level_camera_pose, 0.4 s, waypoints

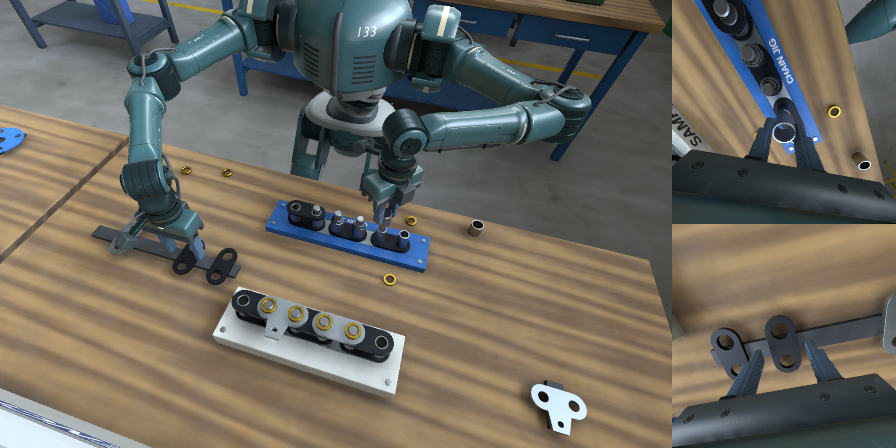R -300 632 420, 1 100 0, -96 1 28, 58. L 124 560 470, 0 100 1, 83 0 55, 28. Base. Camera 673, 3 78 62, 100 -4 0
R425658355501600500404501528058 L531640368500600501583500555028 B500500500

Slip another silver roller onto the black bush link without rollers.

R425660355501600500404501528058 L531641367500600501583500555019
